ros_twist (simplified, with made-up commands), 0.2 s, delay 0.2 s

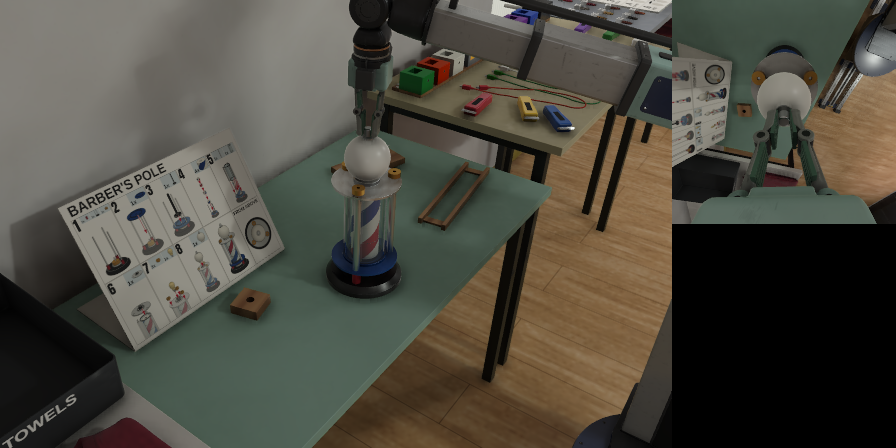R 290 -693 356, 0 0 -100, -34 94 -1, 14. Base. Camera 1225 -81 893, -67 -49 -56, -59 80 0

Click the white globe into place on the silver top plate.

twist: {linear: {x: 0.000, y: 0.000, z: 0.012}, angular: {x: 0.00, y: 0.00, z: 0.00}}
gripper: {position: 0.006}
cmd_vel: {linear: {x: 0.000, y: 0.000}, angular: {z: 0.00}}
